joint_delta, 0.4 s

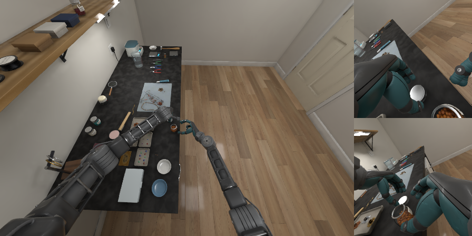R joints 26 3 -33 59 80 -26 4, 617 81 55, -1 91 -42, 100 1 1, 65, tips 15 8 125, 23 88 126, 6 87 125, -10 40 66. L joints 44 20 -53 65 18 -58 48, 686 175 38, 0 1 -100, -99 -13 0, 53, tips 15 -13 124, 21 -80 126, 4 -80 125, -12 -82 122. Torso joints 459. Base. Head 13 57. Camera 229 16 771, 54 13 -84, 23 -97 0

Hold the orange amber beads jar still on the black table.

R532447484391601533376501t500499500i501499500m500500500r500500500 L497488497462494532498501t500500500i500499500m500500500r500500500 T501 B500500500
